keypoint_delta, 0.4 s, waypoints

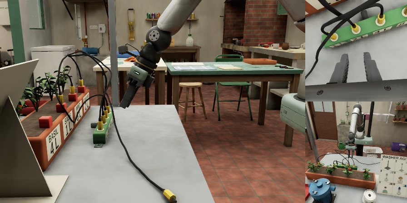R -86 216 857, -47 88 -6, 17 15 97, 26. Base. Camera 316, 0 24 97, 100 1 0

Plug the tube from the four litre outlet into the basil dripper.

R491499414562518479585525470
